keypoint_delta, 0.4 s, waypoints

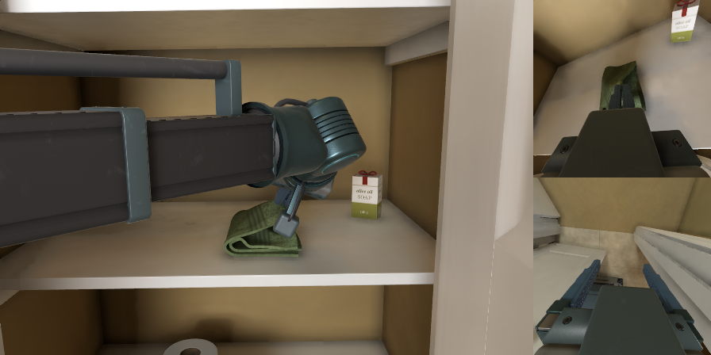R 362 281 -299, 0 100 0, 0 0 -100, 80. L 25 158 661, -16 48 86, 95 31 0, 2. Camera 1065, 0 18 98, 100 1 0

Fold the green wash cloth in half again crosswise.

R500500500500499500500500500 L516509505482517486491517487
